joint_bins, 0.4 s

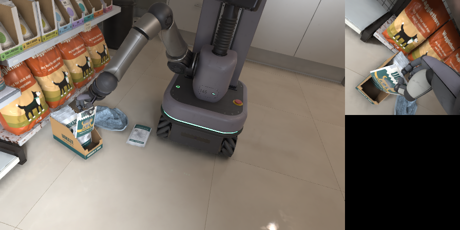R joints 148 13 -23 102 -51 -47 115, 419 -436 226, 0 -1 -100, -25 -97 1, 0, tips 14 32 89, 16 44 93, 6 37 53, -8 36 47. Torso joints 10. Camera 1085 -10 829, -80 -11 -59, -24 96 16

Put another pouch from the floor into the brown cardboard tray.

132 128 125 131 128 129 125 0 128 128 128 128 128 128 128 128 128 128 128 128 128
